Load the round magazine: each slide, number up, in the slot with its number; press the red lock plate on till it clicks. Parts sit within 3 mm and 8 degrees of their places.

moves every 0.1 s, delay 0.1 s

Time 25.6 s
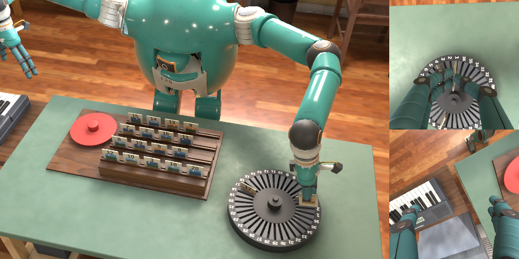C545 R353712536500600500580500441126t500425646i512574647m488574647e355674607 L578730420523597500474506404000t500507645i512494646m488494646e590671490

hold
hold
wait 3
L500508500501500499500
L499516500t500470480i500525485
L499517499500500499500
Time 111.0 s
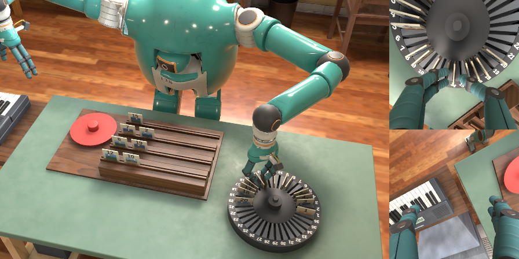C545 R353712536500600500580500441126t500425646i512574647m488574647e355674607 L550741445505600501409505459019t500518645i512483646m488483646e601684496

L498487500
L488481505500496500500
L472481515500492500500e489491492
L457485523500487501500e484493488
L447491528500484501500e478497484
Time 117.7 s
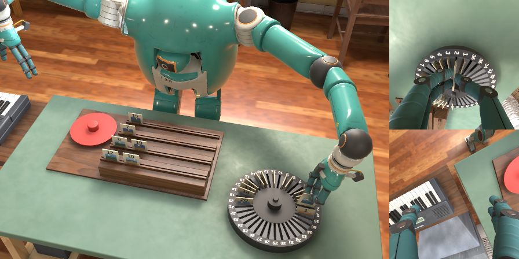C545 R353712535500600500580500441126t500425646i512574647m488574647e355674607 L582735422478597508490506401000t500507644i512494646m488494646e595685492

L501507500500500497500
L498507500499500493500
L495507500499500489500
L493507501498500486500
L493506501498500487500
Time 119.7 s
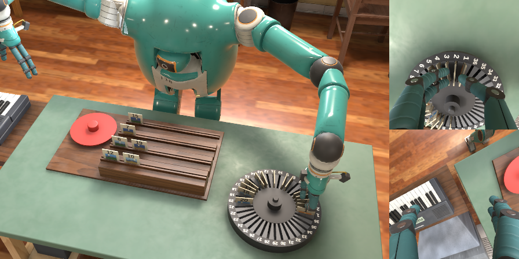C545 R353712536500600500580500441126t500425646i512574647m488574647e355674607 L580741423500600506491506401017t500517644i512483647m488483646e595685492

L498485501t500505502
L487477505t500501501
L468474513500501500500t500498500
L451478520499502500500
L443485524
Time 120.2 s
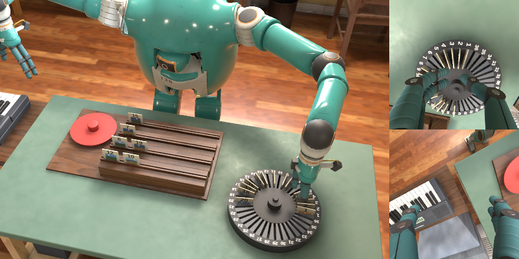C545 R353712536500600500580500440126t500425646i512574647m488574647e355674607 L568731427501600505490505401020t500520646i512482646m488483646e596681493

L439491526499502501500e494494495
L437496526
L437498527500502501500
L437498527500502501500
L437500526499502501500
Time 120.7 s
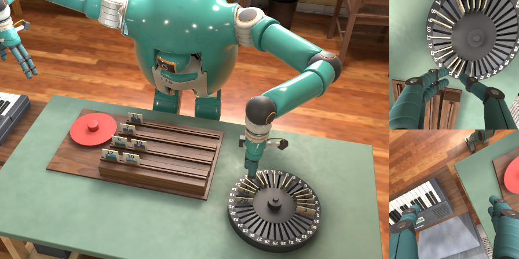C545 R353712536500600500580500440126t500425646i512574647m488574647e355675607 L538728440501600503487503401020t500519646i512482646m488483646e592680490

L437500526499502501500
L437499527499503501500
L437500527
L438500526500502500500e457498485
L438500527500502500500
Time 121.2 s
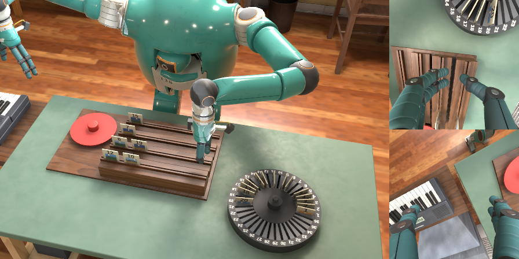C545 R353712536500600501580500440126t500425646i512574647m488574647e355675607 L504728454500600501483501401020t500519646i512482646m488483646e575681481

L438499527499502501500
L438500526499502501500
L440500526499502501500
L443500525499502501500
L453500520499502501500
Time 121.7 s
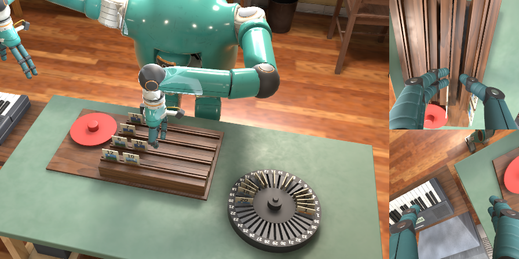C545 R353712535500600501580500441126t500425646i512574647m488574647e355675607 L468728470500600499479499402020t500519646i512482646m488483646e542680476

L468502513
L484503507
L494502503
hold
hold
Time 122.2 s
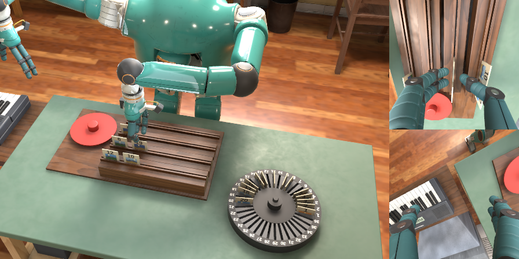C545 R353712536500600500580500441126t500425646i512574647m488574647e355675607 L459729473499600499478499403020t500519646i512482646m488483646e533680477

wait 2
L501509500500501500500t500494499i500505500m500504500
L501517501500501499500
L500518501t500494500m500504500
L499513500t500495500i500505500m500505500
L500507500t500496500i500505500
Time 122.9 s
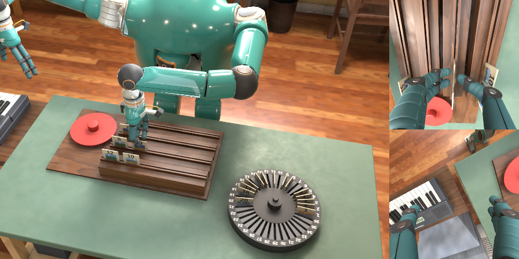C545 R353712535500600500580500441126t500425646i512574647m488574647e355675607 L459734474500600499477499403011t500514645i512487646m488486646e533683477

Lt500495500m500505500
Lt500495500i500505500m500505500
L500499500i500505500m500505500
L501491500t500499500i500501500m500501500
L504482498t500488494i500509496m500509496
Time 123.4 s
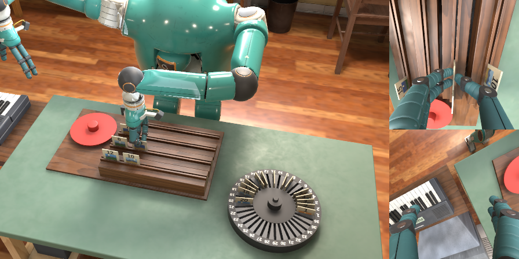C545 R353712536500600500580500440126t500425646i512574647m488574647e355675607 L459735474500600499477499403000t500509646i512492647m488491647e533683477

L518477490501501501500t500476485i500518490m500518490
L534479481502501503500t500468477i500525485m500525485
L548486473502501504500t500470479m500524486
L556492469502501504500i500525486
L559497468503501504500m500524486
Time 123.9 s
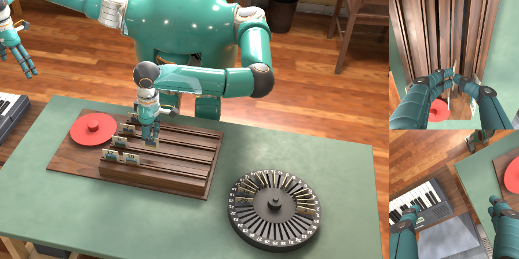C545 R353712536500600500580500441126t500425646i512574647m488574647e355675607 L472726466496600501476500403000t500506644i512493646m488493646e547680476

L559499468503501504500
L560500467503501504500
L560500467503501504500
L559500468503501504500
L559501468502501503500
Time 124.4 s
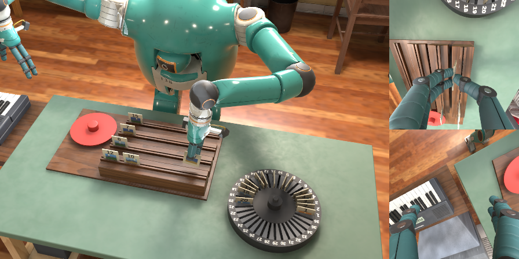C545 R353712536500600500580500441126t500425646i512574647m488574647e355675607 L504725449488599506474503404000t500506644i512493646m488493646e575683481

L559502468502501503500
L557503470503501504500
L548505475502501503500
L536508480501500502500
L521510488
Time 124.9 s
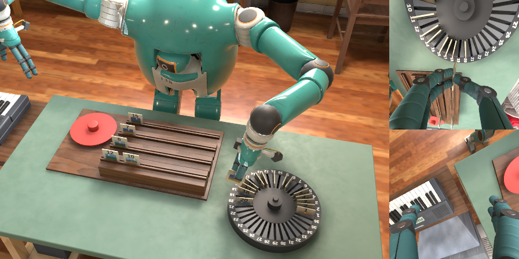C545 R353712535500600500580500441126t500425646i512574647m488574647e355675607 L534726434481598512472506404000t500506644i512493646m488493646e587684487

L509510495500500500500
L503506499
hold
L500500500
hold
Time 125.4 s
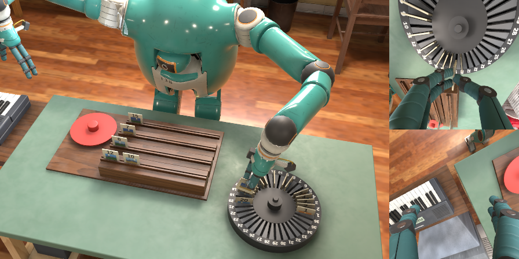C545 R353712536500600500580500441126t500425646i512574647m488574647e355675607 L540730430480597512471506404000t500506644i512493646m488493646e588686487

hold
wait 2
L500509500
L500517500500500499500
L500518500
L500513499
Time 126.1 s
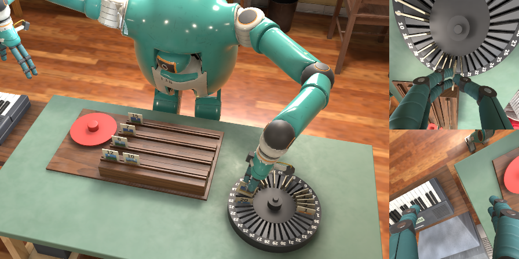C545 R353712536500600500580500441126t500425646i512574647m488574647e355675607 L540734430481597512472506404000t500506644i512493646m488493646e588687487

L501509499499500499500
L502507500499500498500
L499507501498500493500
L495508501497500489500e493495496
L492507502496500487500
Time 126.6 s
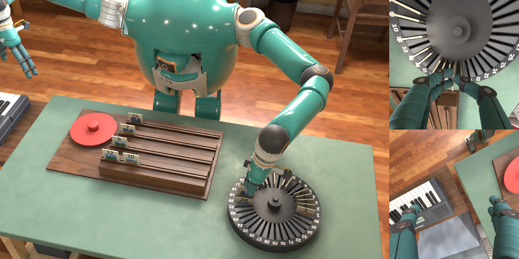C545 R353712536500600500580500441126t500425646i512574647m488574647e355675607 L540739430488599510472506404000t500506644i512493646m488493646e588689487

L493506502496500487500
L495504501497500492500
Lt500471481i500526485m500525486
L500500500
hold
hold
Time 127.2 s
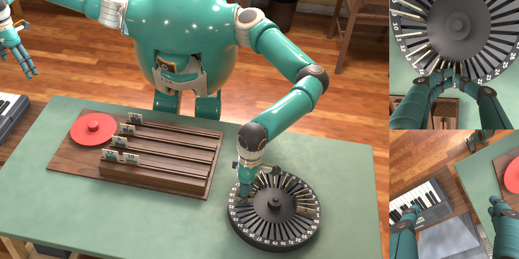C545 R353712536500600500580500441126t500425646i512574647m488574647e355675607 L538742431502600505473506404000t500506644i512493646m488493646e584687485

Lt500485492i500514494m500513494
Lt500500499i500501500m500501500
Lt500501500i500499500m500499500
Lt500502500i500497500m500497500
Lt500502500i500496500m500496500
Lt500508500i500492500m500492500
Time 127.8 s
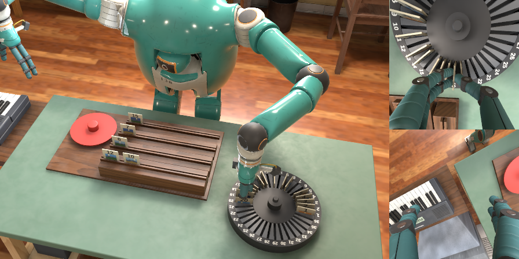C545 R353712536500600500580500441126t500425646i512574647m488574647e355675607 L538741431502600505473506404001t500509645i512491647m488491646e584687485

Lt500509500
Li500494500
Lt500507501
Lt500507502
L499494499t500508502
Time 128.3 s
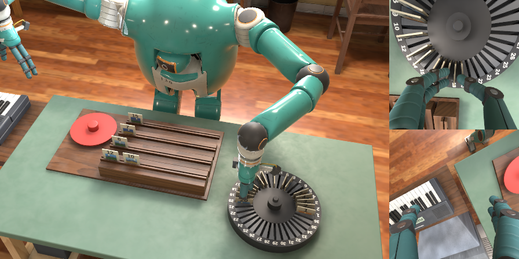C545 R353712536500600500580500441126t500425646i512574647m488574647e355675607 L538741431502600505473506404014t500514644i512483647m488483646e585687485

L498484500t500507502
L487474504t500502501
L468468510500499500500t500498500
L451471514499499500500
L442479517
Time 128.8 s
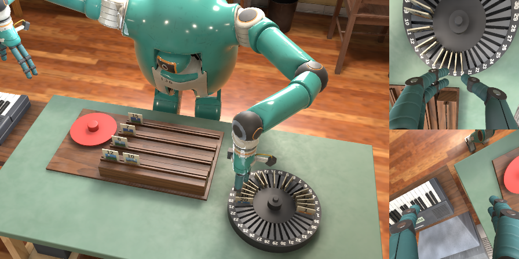C545 R353712536500600500580500441126t500425646i512574647m488574647e355675607 L532731433502600505474505404022t500521646i512482647m488483646e581683483

L437487520499499501500
L436492520499499501500t500499500
L435495520498499501500
L435497520
L436499520499499501500
